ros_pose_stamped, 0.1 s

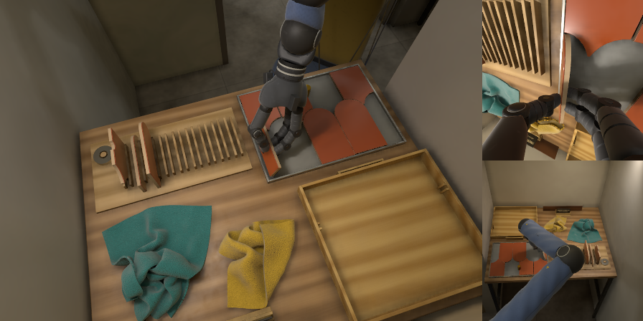R 854 122 61, 48 6 -87, -70 63 -34, 3, tips 0 -13 176, 15 12 177, -15 13 178. Base. Camera 1184 265 711, -36 -25 -90, -52 85 -3
pose: {position: {x: 0.8544, y: 0.1224, z: 0.0607}, orientation: {x: -0.424, y: 0.870, z: -0.080, w: 0.238}}
gripper: {position: 0.0032}
thumb: {thumb_x: 0.0000, thumb_y: -0.0129, thumb_z: 0.1758}
index: {index_x: 0.0152, index_y: 0.0124, index_z: 0.1775}
middle: {middle_x: -0.0152, middle_y: 0.0131, middle_z: 0.1779}
base: {forward: 0.0000, left: 0.0000, turn_left: 0.000}

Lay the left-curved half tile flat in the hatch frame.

pose: {position: {x: 0.8553, y: 0.1227, z: 0.0534}, orientation: {x: -0.428, y: 0.869, z: -0.083, w: 0.233}}
gripper: {position: 0.0000}
thumb: {thumb_x: 0.0000, thumb_y: 0.0038, thumb_z: 0.1676}
index: {index_x: 0.0152, index_y: -0.0012, index_z: 0.1720}
middle: {middle_x: -0.0152, middle_y: -0.0018, middle_z: 0.1715}
base: {forward: 0.0000, left: -0.0001, turn_left: 0.000}
